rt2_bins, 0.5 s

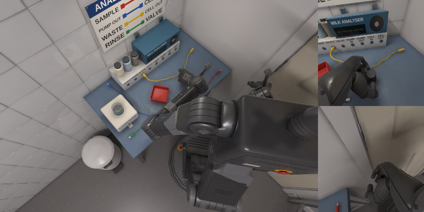R 361 -81 131, 64 30 -71, 25 -95 -17, 9, tips 17 30 106, 18 64 107, 6 44 74, -10 40 66, -22 39 60. L 405 256 25, 45 -21 -87, -43 -90 0, 25, tips 17 -19 107, 17 -75 108, 6 -44 75, -10 -40 67, -22 -39 60. Base. Camera -196 338 958, 37 6 -93, 18 -98 1

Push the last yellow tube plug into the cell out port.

0 128 128 128 128 128 128 230 128 128 128 128 128 128 128 128 128 128 128 128 128 128 128 128 128 128 128 128 128 216 128 123 127 129 135 128 128 128 128 128 128 128 128 128 128 128 128 128
